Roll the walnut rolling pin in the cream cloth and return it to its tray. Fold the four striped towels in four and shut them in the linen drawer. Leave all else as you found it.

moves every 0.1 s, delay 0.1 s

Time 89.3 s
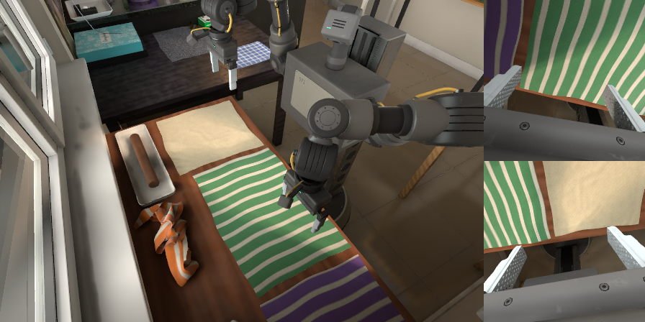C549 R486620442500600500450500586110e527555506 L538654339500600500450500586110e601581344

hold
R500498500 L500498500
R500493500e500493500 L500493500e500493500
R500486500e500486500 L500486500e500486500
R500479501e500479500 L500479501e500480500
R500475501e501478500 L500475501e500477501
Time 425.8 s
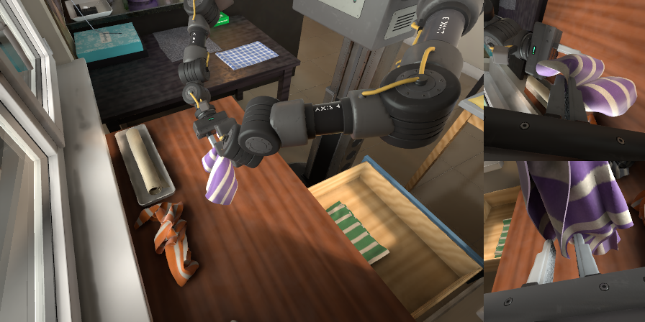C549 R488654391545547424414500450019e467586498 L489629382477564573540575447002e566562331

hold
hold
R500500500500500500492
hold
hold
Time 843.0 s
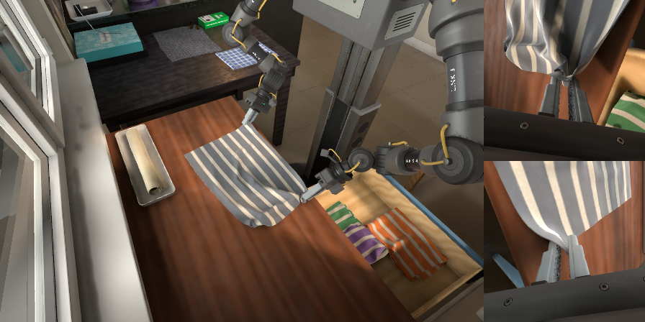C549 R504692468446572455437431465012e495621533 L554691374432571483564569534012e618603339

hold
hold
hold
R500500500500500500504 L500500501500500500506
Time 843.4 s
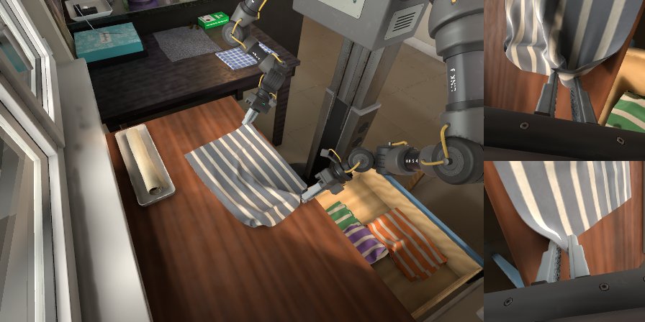C549 R503692468446572455437431465012e495621533 L554691374432571483564569534018e618603339

hold
hold
L500499500
R501500501
R503497502e508503509 L502497500
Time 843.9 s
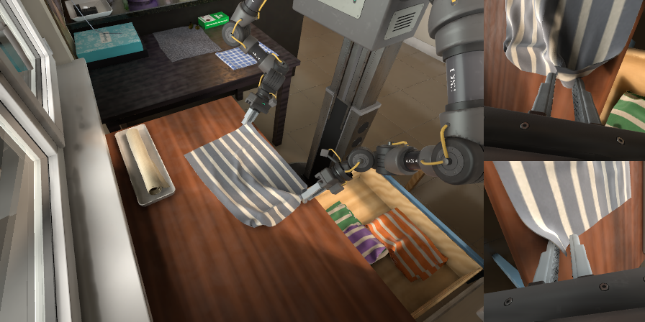C549 R503692468446572455437431465016e495621533 L554691374432571483564569534024e618603339

R506494504e515506520 L506494501
R509489507e524509530 L510490502
R511486509499500500503e529509533 L512487504500500500503
R509485509e528507530 L510486503
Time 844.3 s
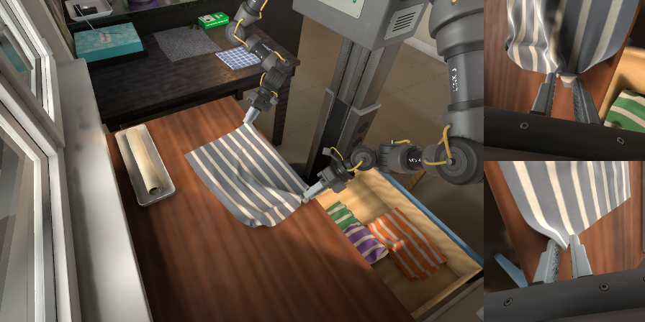C549 R505690469447572455436431465016e500623540 L556689374432571483564569534024e620602339

R506487506500500500504e522504523 L508487502500500500505e512495498
R500491500502500497500e510500515 L502489500502500497500e507490493
R494493495503500493505e497495510 L496491499504500493503
R487495488504500489500e478488503 L490492497505500489500
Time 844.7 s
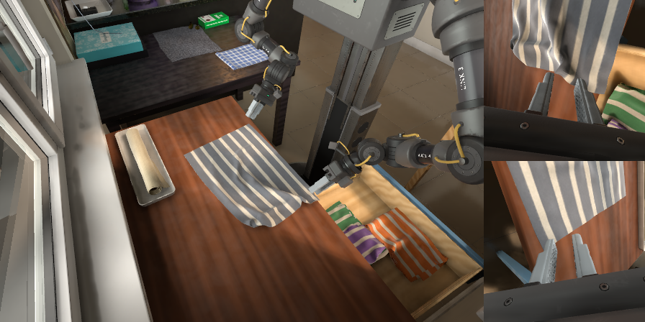C549 R508684472448573456435432465022e508625550 L559684376433573484565568535029e624599337

R483495484504500487504 L488492497506500488503
R484496485504500489500 L489493496505500489500
R488497488504500491500 L492495497504500491500
R492498491503499493500 L494496498504501493500
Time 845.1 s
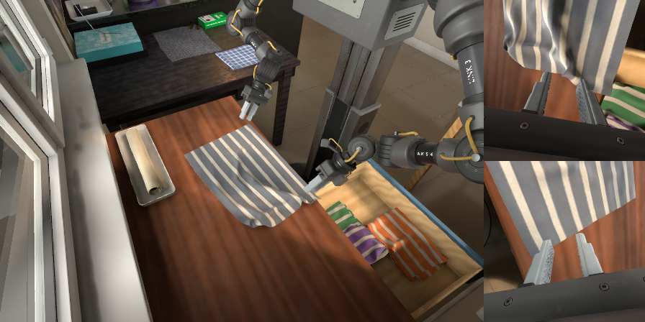C549 R502683466459582460426445462031e498619551 L555681374444582489574555539035e618590330

R492497491502499493500 L495496498504500493500e482482490
R492497491502499493505 L494496497503500493504e478482491
R490498491503500493500e523513504 L492497498503500493500e477484493
R489499491503500492500 L492498498503500493500
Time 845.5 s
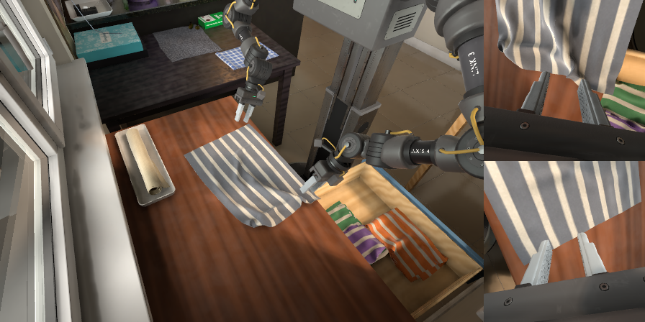C549 R499682462467587463422453459036e495616554 L552679373452588493579546541039e612583326

R489500492504500492500 L493498498504500493500
R489499492504500493500 L494497497503500493500
R488499490504500492504e505513463 L492497496504500491503
R484500486505499489500e491506452 L489496496505500489500
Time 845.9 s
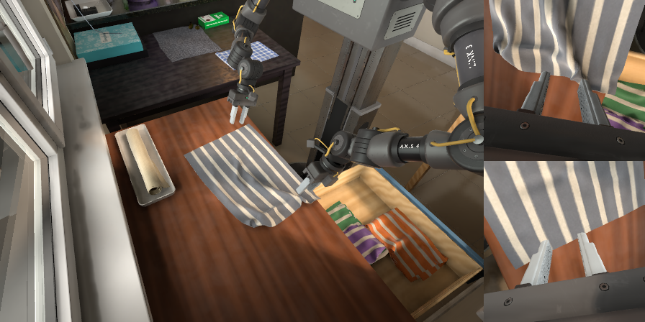C549 R494681459475591467418462458036e506624549 L550679373459591497582538543039e604578325

R483499485506499487505e476496450 L489496496506500487503
R486499487506499487500e469489459 L491497497505500488500
R492499492505500490500e472487474 L495498498504500490500
R497499497e484492487 L498499500
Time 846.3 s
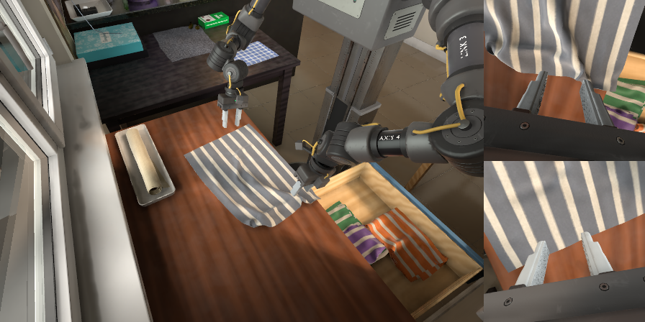C549 R488681453491596473413479456045e499623533 L545677371475597504587521545045e592572324

hold
hold
R500500500
hold
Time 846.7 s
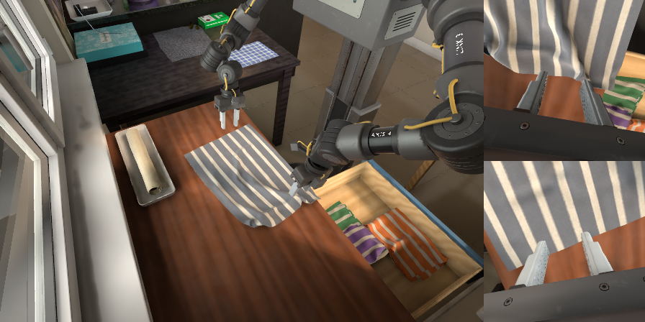C549 R488680452495597475412484455045e495621529 L545677371479598506587516546045e589571325

R497502498500499499500 L498503499501499498500
R496504497501498497500e490494495 L496506499502497497500
R492507495502498495500e484489491 L493510498502495496500
R488510494503498494500e480486488 L491514497503494495497
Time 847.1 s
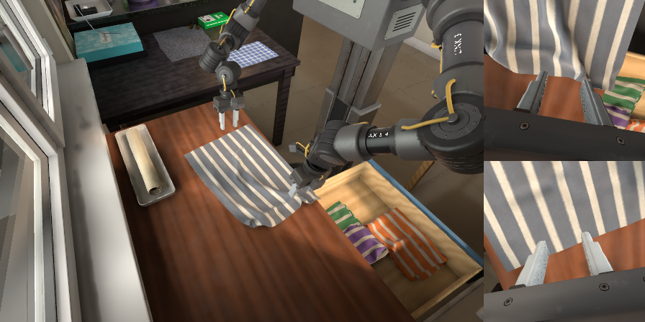C549 R487681452497597476412486454045e494620529 L544678370481598506587514547045e588571325

R487513492503498494500e481486486 L488517497503494494500
R487514491502498494500e482486485 L488519496503494494500
R489514492502498495500 L490519497503494495500
R491513495502498496500 L493517498502495496500
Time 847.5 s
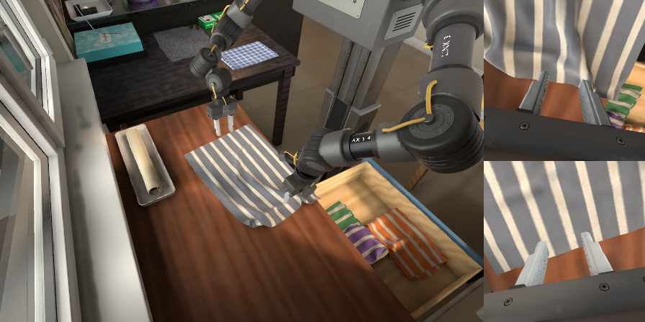C549 R482686449506598480413495451045e486615523 L540684369488599509583505555042e581575328

R496512497 L496516500501497498500
R498512498 L497515500
R499512499 L499514500
R499512499 L499513501
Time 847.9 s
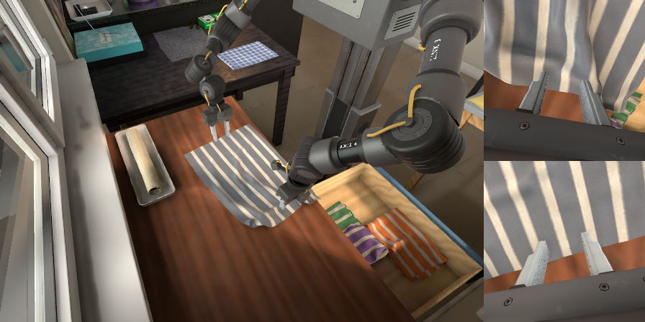C549 R479691447510598482414499450045e485614519 L538691368491599511581501559042e578579332

R500510499 L499510501
R500507499 L500508501
R500504499 L499504500
hold
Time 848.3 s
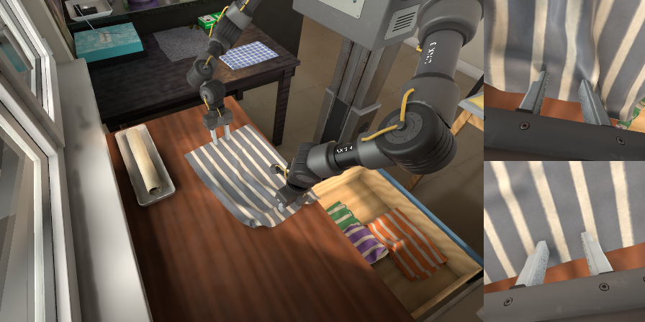C549 R479696446509598482414499450045e486615518 L538696369491599511581501559042e578582333

hold
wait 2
R500501500 L500501500
R500502500 L500502500
R501502500 L500503501
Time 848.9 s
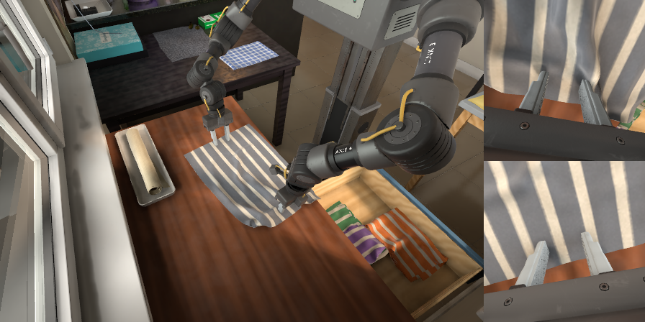C549 R479696446509598482414499450045e486615518 L537696369491599511581501559042e578582334

R501502499 L500503501
R501502499 L500503500
R500503499500500500496 L500502500500500500494
R500503500 L500503500
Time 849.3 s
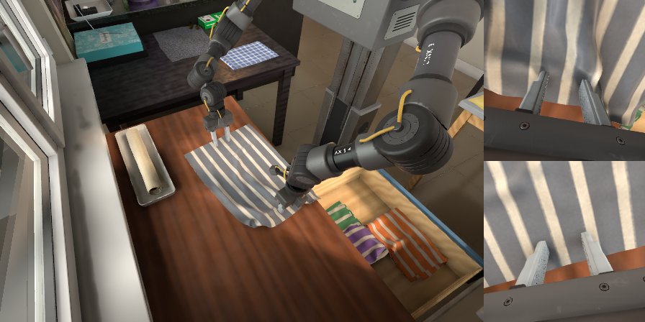C549 R479697446509598482414499450045e487615517 L537697369491599511581501559042e577583334

R500503500500499500495
hold
R499503500500500500500
hold
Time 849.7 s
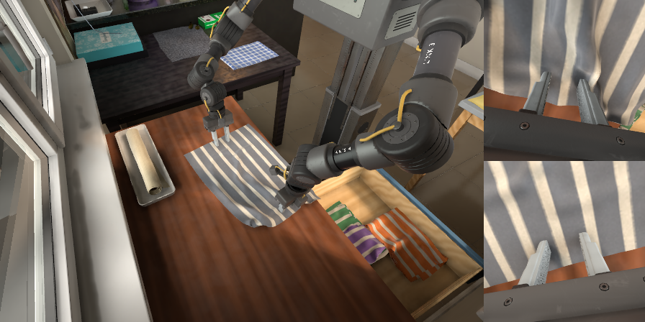C549 R480697446510598482414499449040e486615517 L537697369491599511581501559036e577583334

R499502500500500500495 L500502499500500500496
hold
hold
hold
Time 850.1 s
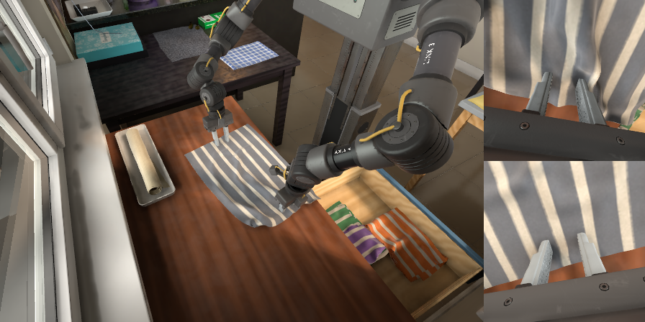C549 R480697446510598482414500449036e486615517 L537697369492599511581500559032e577583334

R500503500500500501495 L500503500500500500496
hold
R500502500
L500502499
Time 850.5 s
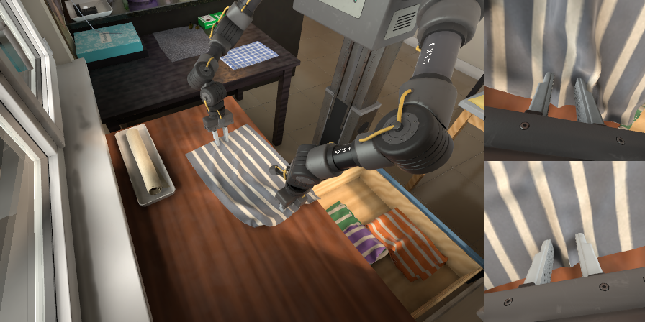C549 R480697446510598482414499449031e486615517 L537697369492599511581500559028e577583334

R499503500500500500496 L500502499500500500495
L500503500
L500503500
R499502500
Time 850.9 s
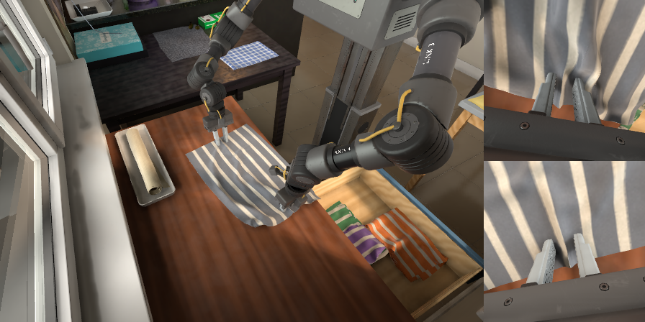C549 R480697446510598482414499449027e486615517 L537697369492599511581500559024e577583334

R499502500500500500495 L500502500500500500496
L500503500
R500503500
hold
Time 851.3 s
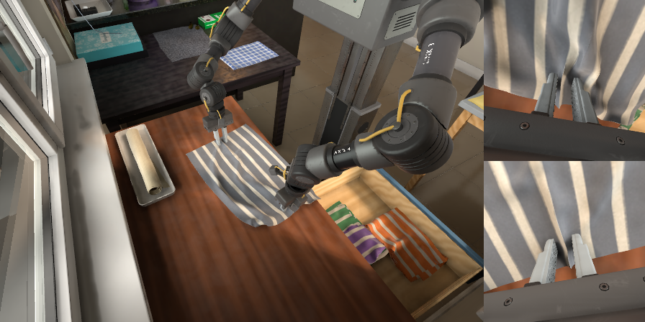C549 R479697446510598482414499449022e486615517 L537697369492599511581500559020e577583334

R500502500500501500495 L500502499500500500495
hold
R499503500 L500503499
hold
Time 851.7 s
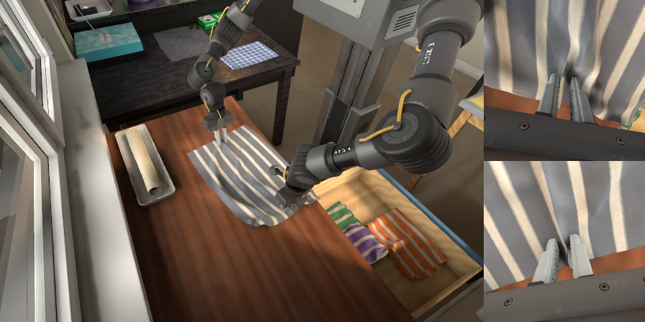C549 R480697446510598482414499450017e486615517 L537697369492599511581500559015e577583334

hold
hold
R499502500500500500493 L500502500500500500494
R500501500500500500491 L500501499500500500492
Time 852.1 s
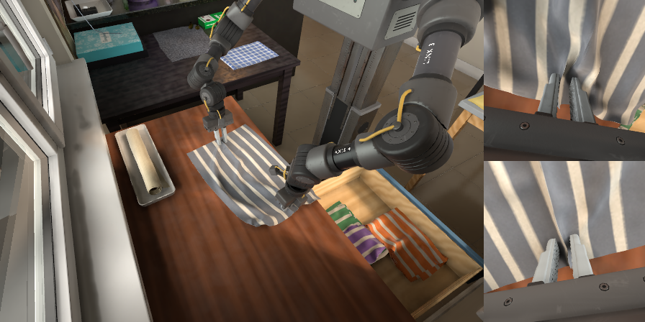C549 R480697446510598482414499450017e486615517 L537697369492599511581500559015e577583334

R500500500500500500491 L500500499500500500492
R500500500500500500495
L500500500500500500495
hold
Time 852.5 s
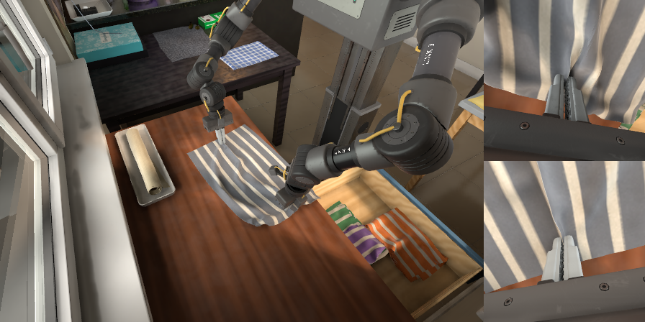C549 R479697446510598482414500450002e486615517 L537697369492599511581500559002e577583334

hold
hold
hold
R500499500
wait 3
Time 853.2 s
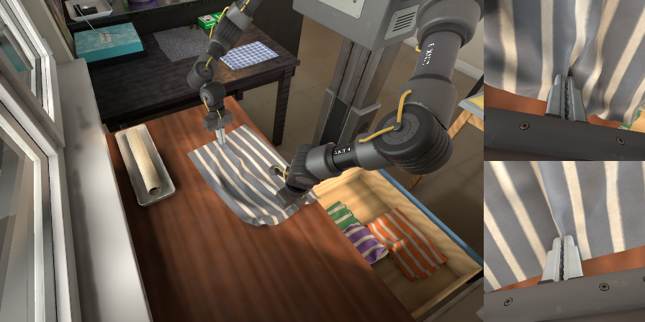C549 R479697446510598482414500450002e486615517 L537697369492599511581500559002e577583334

R500498500499500501500 L500497500499500501500
R500495500499500502500 L499494499499501502500
R500491501498499503500 L498490498499501503500
R500487501498499503500 L497487497499501504500
R500484500497500503500 L496484496498502504500
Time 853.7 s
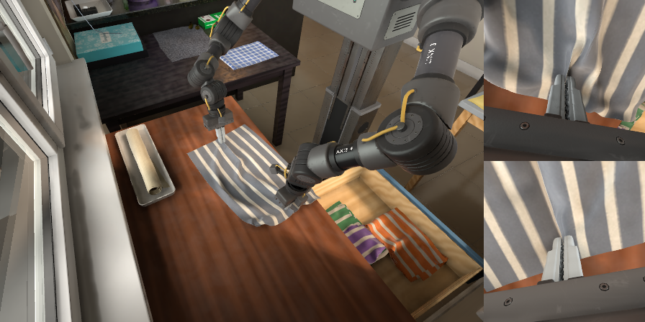C549 R479695446508598480414497449002e486615519 L537695368490599510581503558002e578582333

R500482499497500503500 L496482495498502504500
R500482500497500503500 L495481495498502504500
R500482500497500503500 L495481494498502504500
R500482499497500504500 L494482494498502504500
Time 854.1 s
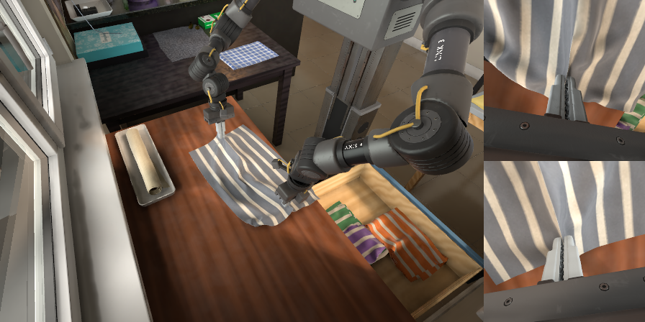C549 R479688446504597476414491449002e486614523 L535688367484598508582509556002e581578330

R499481498497500505500 L493481493497501505500
R497481496497500505500 L491480491496501506500e505486493
R496480494497501505500 L490479489496502506500
R494479492497501506500 L490479488496502506500
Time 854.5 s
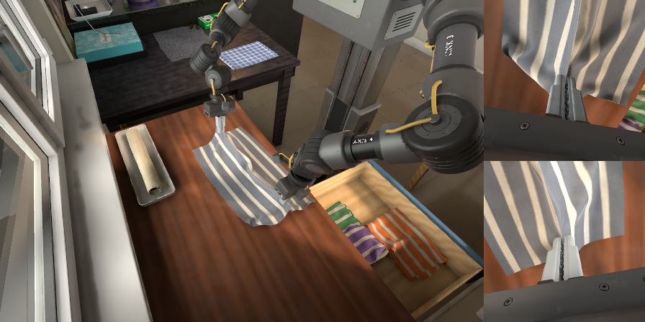C549 R479681445498596472415484450002e485614526 L532680364478597504583517554002e584573327

R494478490496501507500 L489479487496502506500
R493478489496501507500e491492498 L488479486496501506500
R493479490496501506500e488489498 L487480486497501506500
R493481490497500506500e489490497 L487481486496502507500
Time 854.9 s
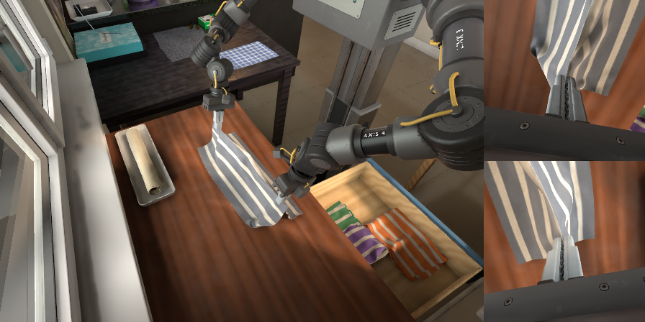C549 R477672441489594468416474452002e483612526 L528672358470595500582526550002e587568324

R493482489497500506500e494494496 L487481485496502507500
R494483488496500506500e496496495 L488482486496501506500
R493483487496501506500e497497495 L488483485497501506500
R492483487496501507500 L487483483496501507500
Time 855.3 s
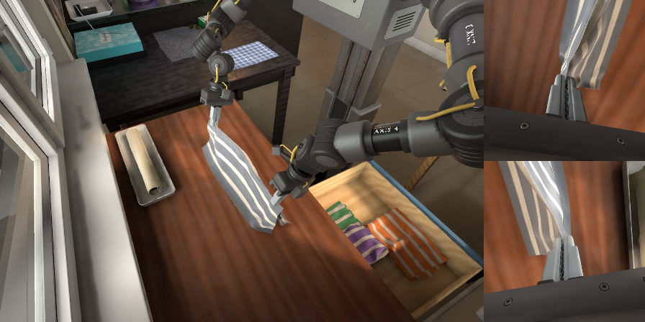C549 R474665437481591463419465454002e479609524 L523664353462592496581536547002e590564322

R490482485496501507500 L486483481496501507500
R490483485496501507500 L485483481496501507500
R490484484497500507500 L485484482496501507500
R492486486497500506500 L487486484497501506500
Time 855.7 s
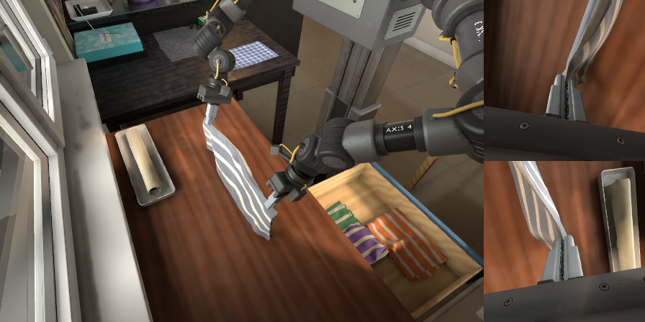C549 R470658431472587459422455457002e478607521 L517658346453588492578545544002e594561321

R493488487497501506500 L490488486497501506500
R495491491497501505500 L493491490497501505500
R496494494497500504500 L495494493497501504500
R498497498
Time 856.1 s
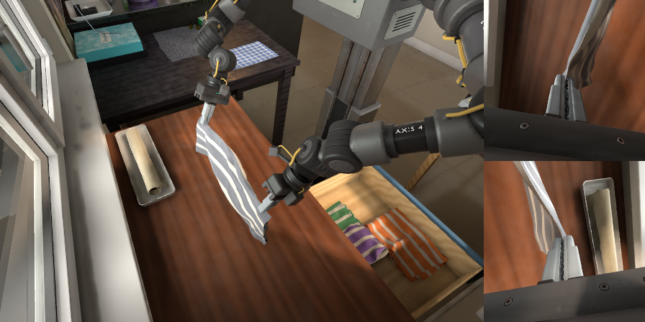C549 R467653426465583456425447460002e478607519 L513653340447584489574553541002e597560320

R499499500499500501500
hold
hold
hold
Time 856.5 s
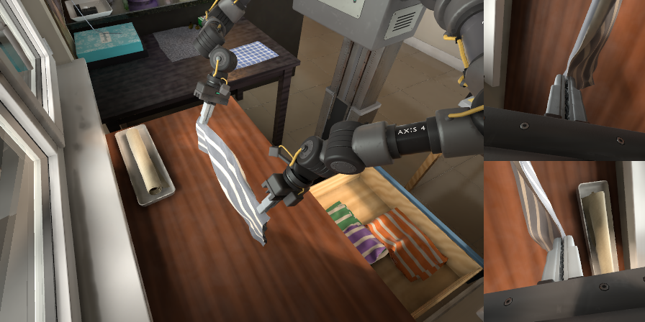C549 R466652426464582455426445460002e478607520 L512652339445583488574555540002e597560320

hold
hold
hold
hold
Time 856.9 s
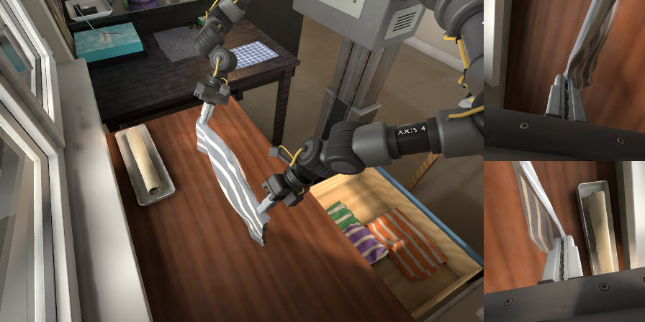C549 R466652425464582455426445460002e478607520 L512652339445583488574555540002e597560320

hold
hold
hold
hold
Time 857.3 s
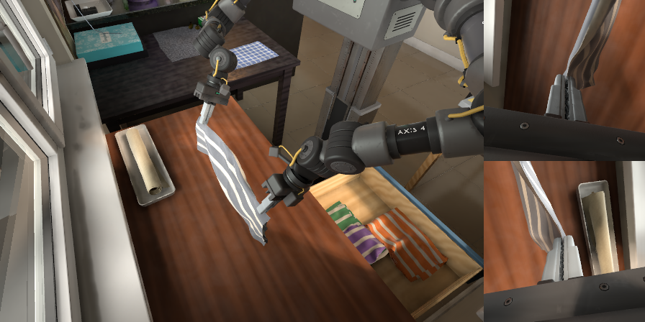C549 R466652425464582455426445460002e478607520 L512652339445583488574555540002e597560320

hold
hold
hold
R503501501500500501500 L502501501500500501500
